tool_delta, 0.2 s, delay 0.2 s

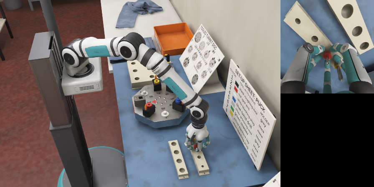R 206 1144 950, 0 100 0, -11 0 99, 34, tips 0 -25 147, 24 -7 147, 15 20 147, -14 20 147, -24 -8 147. Base. Camera 1192, -4 64 77, 100 6 0

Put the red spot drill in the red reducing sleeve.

R500501501500500500489t500506500i495501500m497495500r503496500l505502500 B500500500
